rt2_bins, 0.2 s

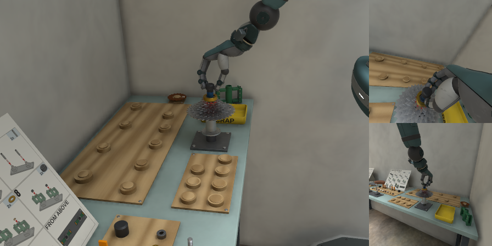R 526 -4 174, 16 30 -94, 88 -48 0, 17, tips 7 32 122, 24 66 125, 6 62 123. Base. Camera 367 951 533, 22 -87 -44, -97 -22 -5

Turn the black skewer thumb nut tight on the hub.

0 128 128 128 128 128 128 167 132 121 129 128 130 128 128 133 129 128 128 128
